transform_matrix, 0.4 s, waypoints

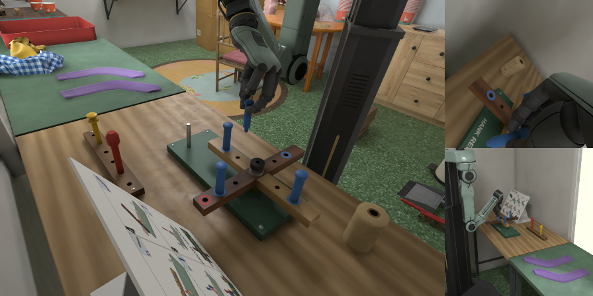R 128 322 176, 13 25 -96, -84 54 3, 9, tips 20 42 149, 30 69 149, 8 70 151, -13 51 68. Base. Camera 23 869 448, 23 -77 -59, -94 -32 5
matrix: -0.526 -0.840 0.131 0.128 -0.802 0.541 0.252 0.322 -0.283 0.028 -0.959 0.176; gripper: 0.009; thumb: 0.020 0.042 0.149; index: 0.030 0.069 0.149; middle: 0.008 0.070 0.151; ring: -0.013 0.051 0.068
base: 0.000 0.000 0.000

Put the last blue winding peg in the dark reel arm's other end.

matrix: -0.308 -0.950 0.046 0.034 -0.913 0.309 0.266 0.338 -0.267 0.040 -0.963 0.165; gripper: 0.000; thumb: 0.019 0.054 0.146; index: 0.029 0.064 0.148; middle: 0.008 0.064 0.148; ring: -0.013 0.051 0.067
